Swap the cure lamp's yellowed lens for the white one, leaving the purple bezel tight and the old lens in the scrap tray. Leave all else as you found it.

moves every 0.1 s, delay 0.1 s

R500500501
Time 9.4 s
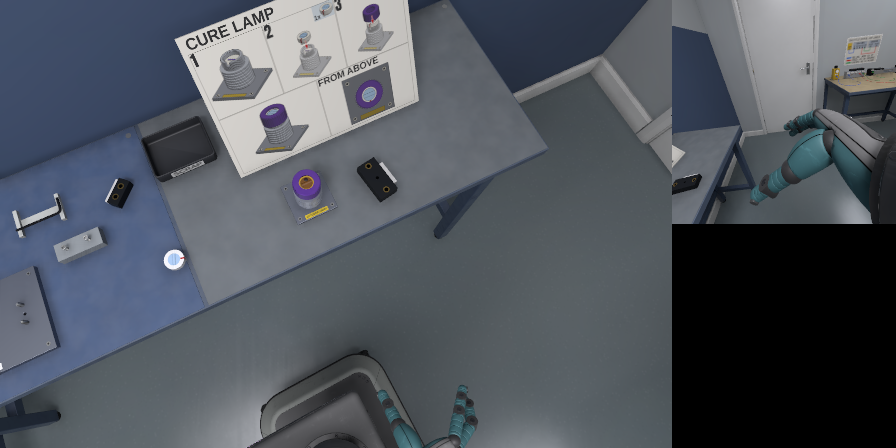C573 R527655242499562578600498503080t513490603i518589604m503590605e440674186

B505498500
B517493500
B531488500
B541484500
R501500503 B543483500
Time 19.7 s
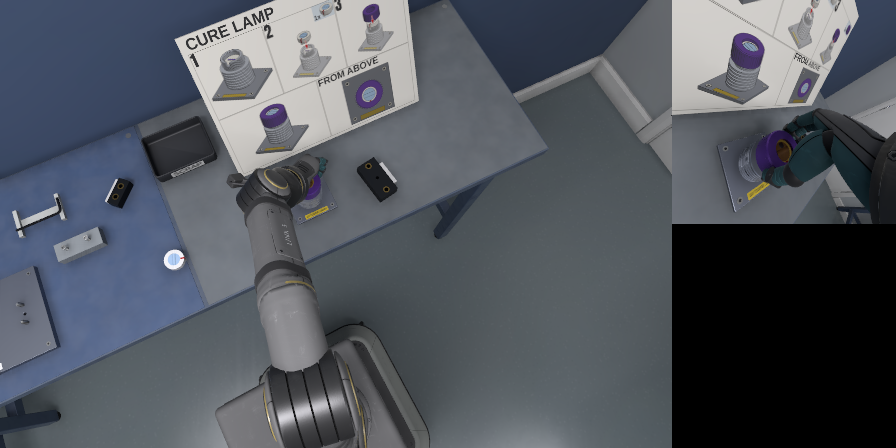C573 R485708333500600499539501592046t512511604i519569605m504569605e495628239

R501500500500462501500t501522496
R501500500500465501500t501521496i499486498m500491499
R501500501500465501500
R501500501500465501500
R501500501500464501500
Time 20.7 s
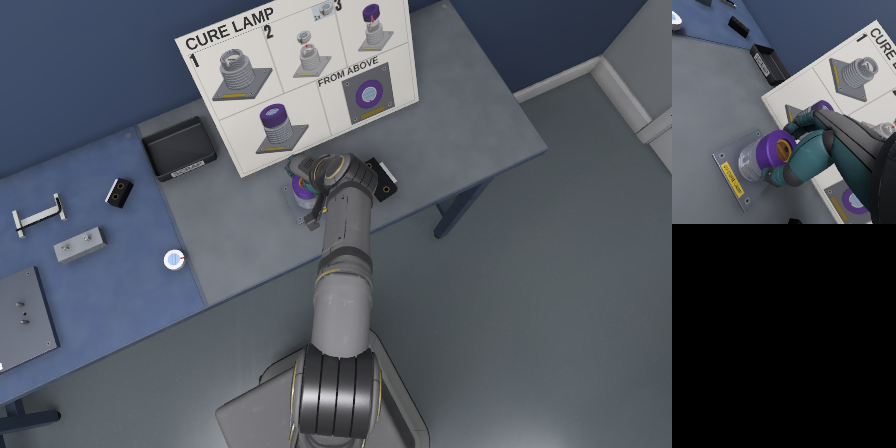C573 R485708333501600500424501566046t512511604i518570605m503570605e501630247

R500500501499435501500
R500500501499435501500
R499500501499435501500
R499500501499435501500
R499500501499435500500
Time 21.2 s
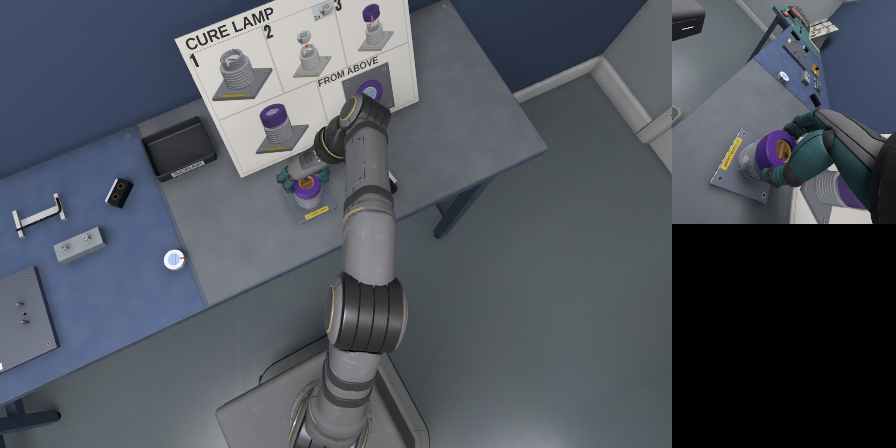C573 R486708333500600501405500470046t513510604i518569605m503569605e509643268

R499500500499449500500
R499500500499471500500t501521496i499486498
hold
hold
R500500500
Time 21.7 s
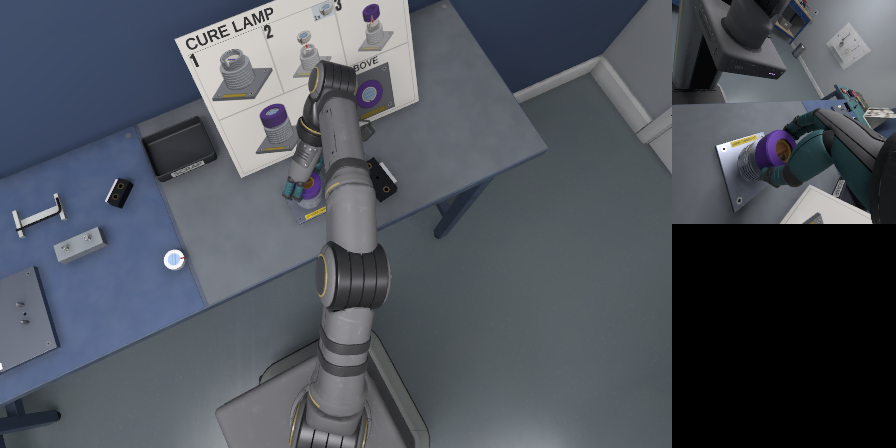C573 R486708334499600501443500418046t514510604i518569605m503569605e505654279

Rt500520497i499488499m500493499
Rt500510499i499494499m500497499
R500500500500501500500t500499500i501500500m501500500
R499500500500503500500i500501500m500501500
R500500500500505500500t500499500i500502500m500502500
R500500500500518500500t500499500i500502500m500502500
R500500500500537500500t500497500i500503500m500504500
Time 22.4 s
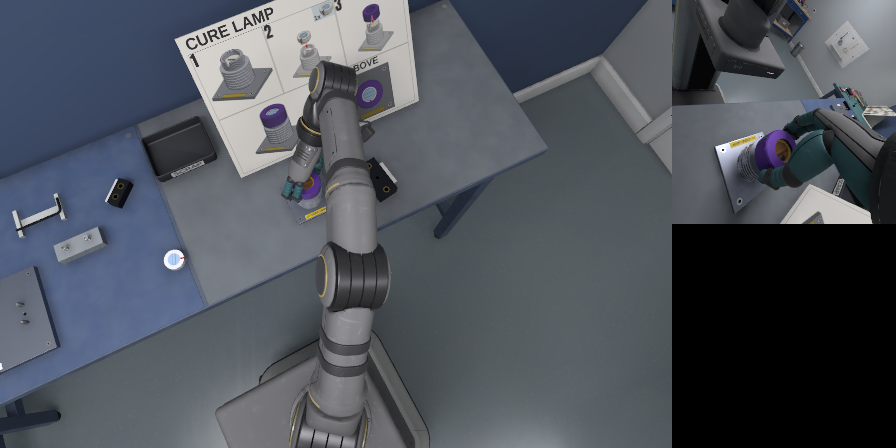C573 R485708334500600500441500420050t514508604i518571605m503570605e506653279

R500499500499554500500t500494500i500505500m500504500
R500499500499562501500i500503500
R501499500500565501500t499498500m500502500
R501499500500565501500
R501499500500565500500
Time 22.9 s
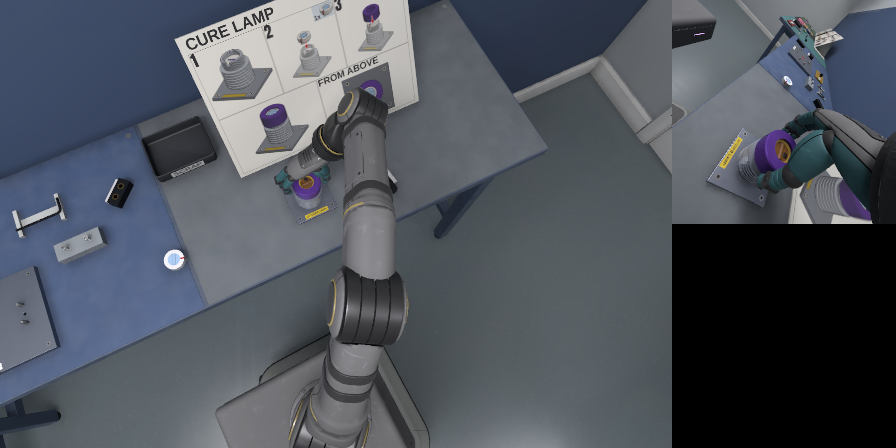C573 R485708334500600500400500493060t513502604i518575605m503575605e508638262

R500500500500564500500t500501500
R500500500500564500500
R501500500500564500500
R501499500500558500500
R500499500500548500500
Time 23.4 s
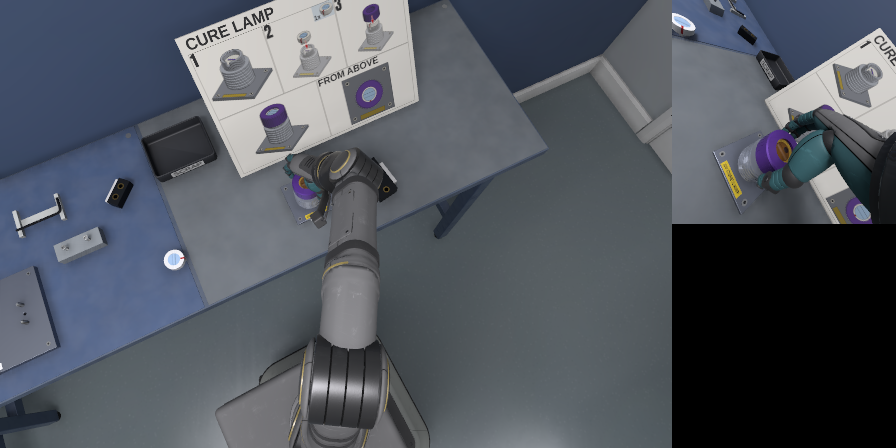C573 R486708334500600499433500574059t513503604i518575605m504575605e501629245

R499499500501540500500
R499499501501536499500
R499499501500535500500
R499499501500536500500
R500499501500536500500
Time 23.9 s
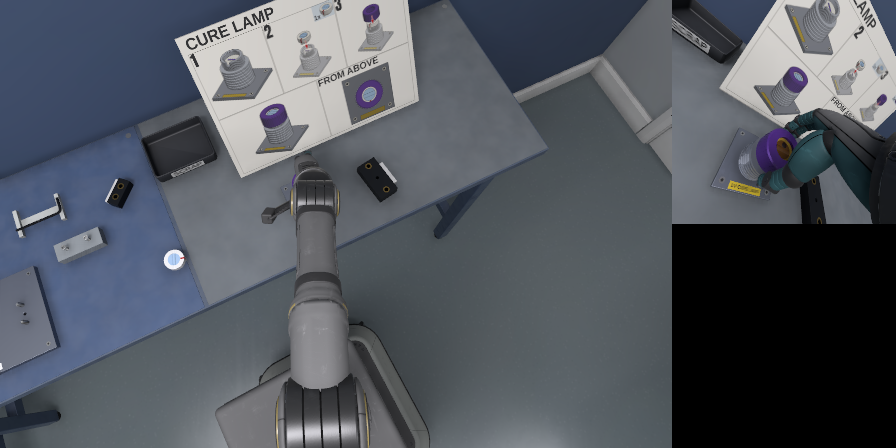C573 R485708333499600499498501600059t513503604i518575605m504575605e497628237

R500499502500541500500
R501499502501550499500
R501499502501559499500
R501499502501563499500
R501500501500565499500
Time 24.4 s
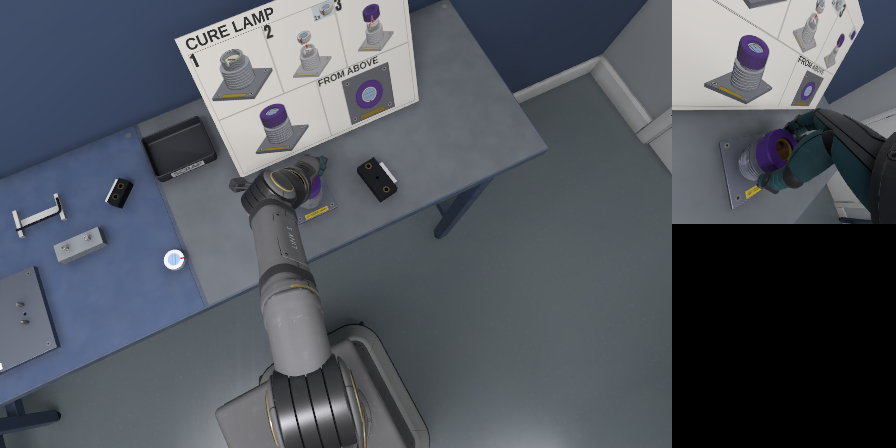C573 R485708333499600500566501575059t513503604i518575605m504575605e493630246

R500500500499565499500
R500501500499565499500
R500501500499565500500
R500501500499564500500e492534546
R500501500499564500500
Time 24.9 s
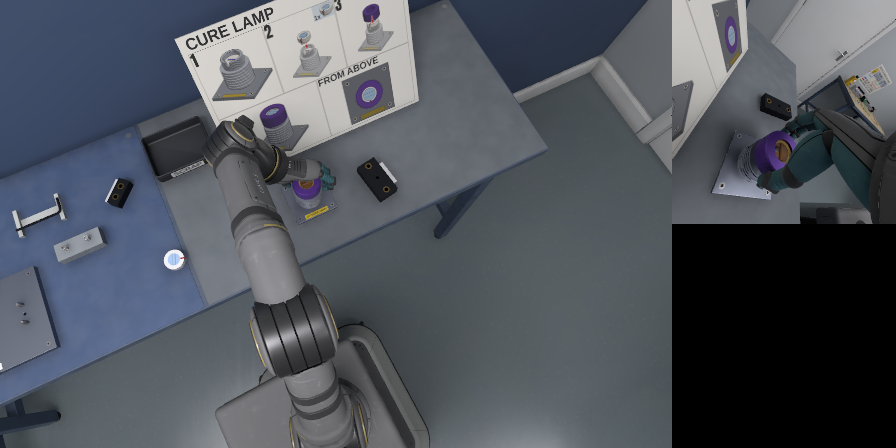C573 R486708334499600501600501494059t513503604i518575605m504575605e488638263

R500501500499554500500
R500500500499533500500
hold
R500500499
hold
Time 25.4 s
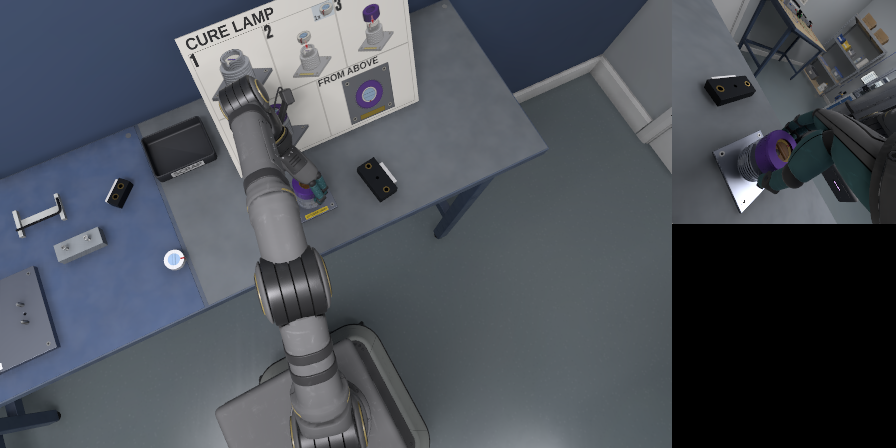C573 R485708334500600500573500432059t513503604i518575605m504575605e486649275

hold
Rt500506500i500494500m500495500
hold
Ri500494500m500495500
Rt500501500i500494500m500495500
Ri500499500m500495500
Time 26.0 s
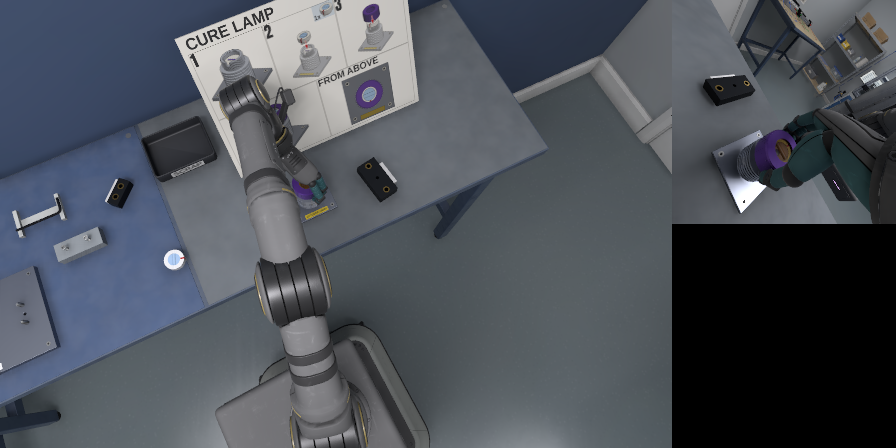C573 R485708333500600500573500432050t513507604i518570605m504570605e487649275

Rm500495500
Rt500507500i499496500m500499499
Rt501515499i499491499m500497499
Rt501522497i499486498m500494498
hold
R500500500500490500500i500486498m500492498
R500499500500469500500m500492499
R500499500500450500500
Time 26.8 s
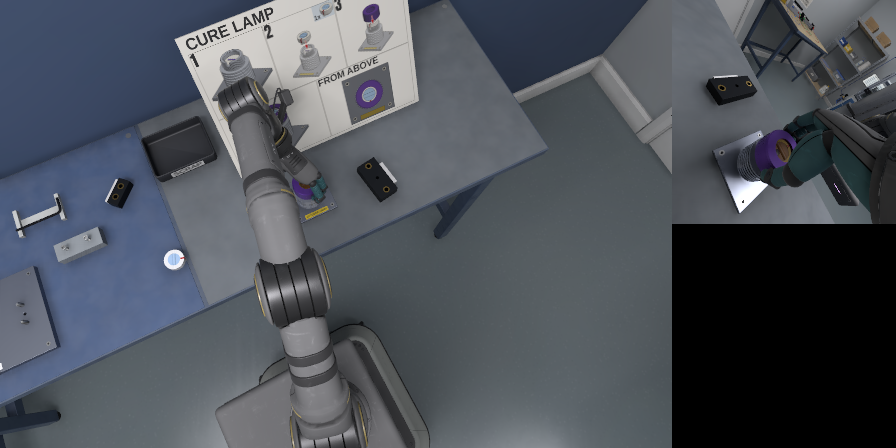C573 R485708334499600500582501443046t512509604i518569605m503568605e486647273

R500499500500439500500
R500499501501436500500
R500499501501435500500
R500499500501435500500
R500500500500435500500
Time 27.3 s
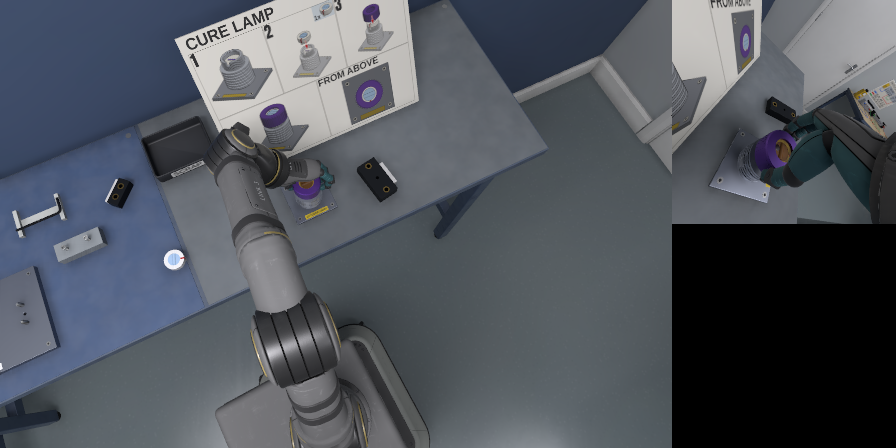C573 R485708334499600500596501527046t512509604i518568605m503568605e489635258

R500500500500436500500
R500500500500438500500
R499500500500442500500
R499500500500451501500
R499500500501459501500
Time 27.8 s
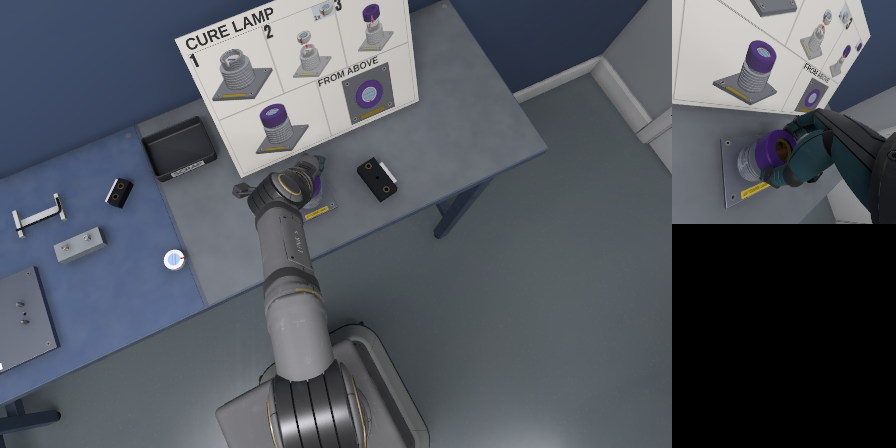C573 R486708333500600499533501594046t513510604i518569605m503568605e495628240

R500500500501464501500
R500500500500465500500
R500500500500465500500
R500500500500464501500
R500500501500461502500
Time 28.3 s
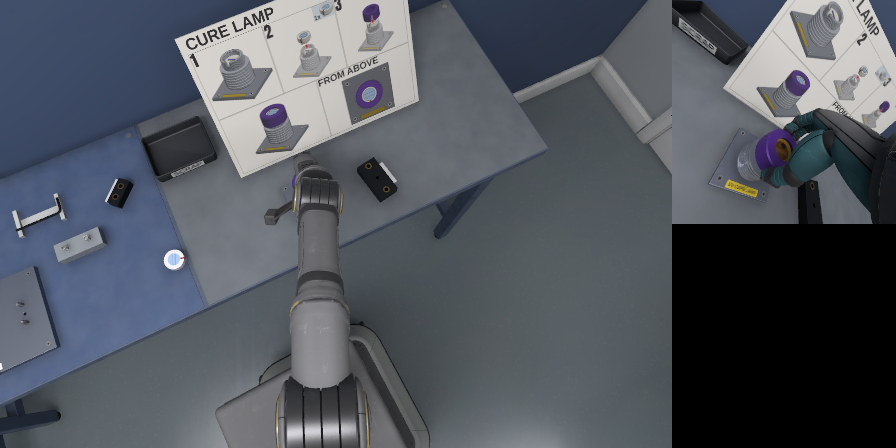C573 R486708333501600500476500597046t513510604i518569605m503568605e497628237

R499500501499453502500
R499500501500444501500
R499500501500437502500e523515541
R499500500500435502500
R499499500499435502500
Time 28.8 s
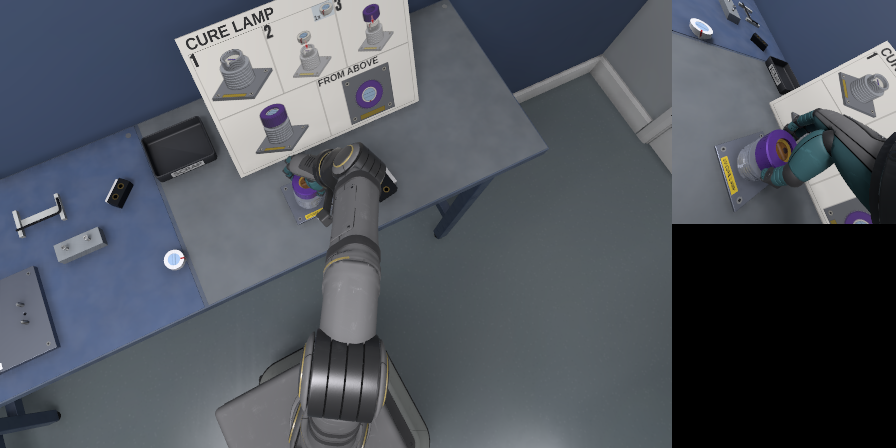C573 R486708334501600501409500541046t513510604i518569605m503568605e505632253

R499500500499435501500
R500500500499435501500
R500500500499435500500
R500500500500435500500
R500500500500439500500
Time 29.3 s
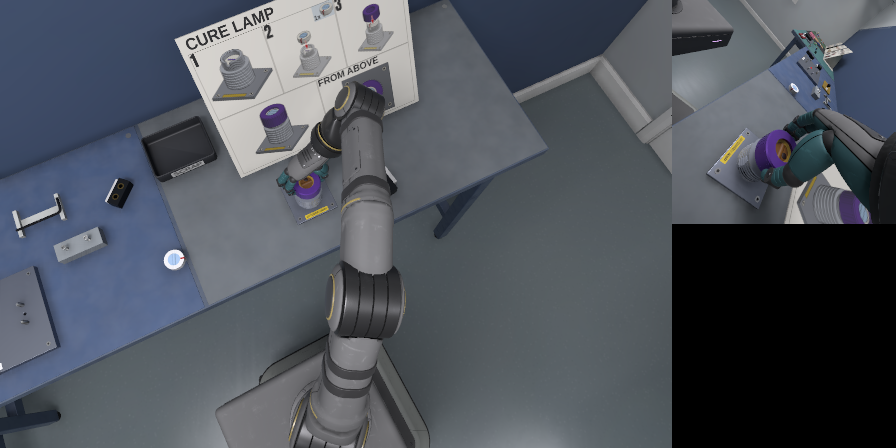C573 R485708334500600501412500452046t512509604i518569605m503568605e509644270

R500500500499458500500
hold
hold
hold
R500500500500500500500
